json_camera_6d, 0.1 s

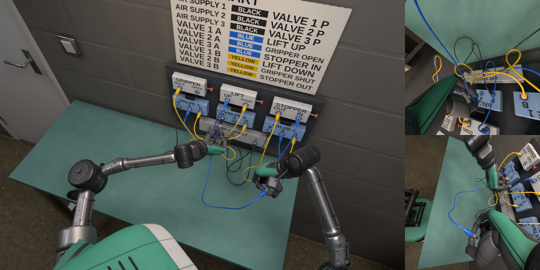R 200 181 887, 12 81 58, -63 -39 67, 1, tips 19 35 106, 19 57 108, 6 45 63, -10 43 56, -22 41 51. L 55 -15 1043, 34 -76 56, -56 -64 -53, 0, tips 15 -40 124, 24 -60 126, 6 -51 124, -10 -43 56, -22 -42 51. Base. Camera 1104, -1 -59 -80
{"right": {"position": [0.200, 0.181, 0.887], "rotation": [-0.764, 0.446, -0.467, -0.635, -0.386, 0.670], "gripper": 0.001, "thumb": [0.019, 0.035, 0.106], "index": [0.019, 0.057, 0.108], "middle": [0.006, 0.045, 0.063], "ring": [-0.010, 0.043, 0.056], "little": [-0.022, 0.041, 0.051]}, "left": {"position": [0.055, -0.015, 1.043], "rotation": [-0.758, 0.134, 0.638, -0.559, -0.638, -0.530], "gripper": 0.000, "thumb": [0.015, -0.040, 0.124], "index": [0.024, -0.060, 0.126], "middle": [0.006, -0.051, 0.124], "ring": [-0.010, -0.043, 0.056], "little": [-0.022, -0.042, 0.051]}, "base": [0.000, 0.000, 0.000]}

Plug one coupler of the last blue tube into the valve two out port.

{"right": {"position": [0.200, 0.182, 0.887], "rotation": [-0.764, 0.445, -0.468, -0.635, -0.386, 0.669], "gripper": 0.000, "thumb": [0.020, 0.044, 0.102], "index": [0.020, 0.049, 0.103], "middle": [0.006, 0.045, 0.063], "ring": [-0.011, 0.042, 0.056], "little": [-0.021, 0.041, 0.052]}, "left": {"position": [0.064, -0.032, 1.059], "rotation": [-0.757, 0.131, 0.640, -0.559, -0.638, -0.530], "gripper": 0.000, "thumb": [0.016, -0.052, 0.121], "index": [0.022, -0.051, 0.123], "middle": [0.006, -0.048, 0.123], "ring": [-0.011, -0.044, 0.055], "little": [-0.022, -0.042, 0.051]}, "base": [0.000, 0.000, 0.000]}
